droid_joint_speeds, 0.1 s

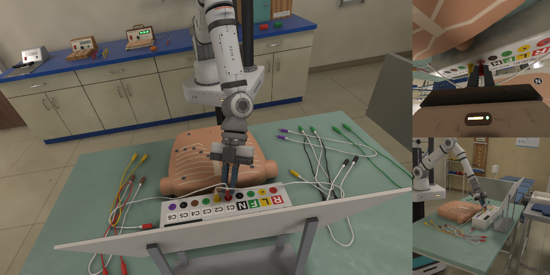R joints -34 42 106 -103 18 126, 638 310 879, 64 7 -77, -10 99 0, 11. Torso joints 499. Base. Camera 993 485 1374, -67 -41 -62, -42 90 -14

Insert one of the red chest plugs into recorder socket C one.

[0.00, 0.08, -0.05, -0.09, 0.00, 0.09, 1.00, 0.000, 0.000, 0.000, 0.00]
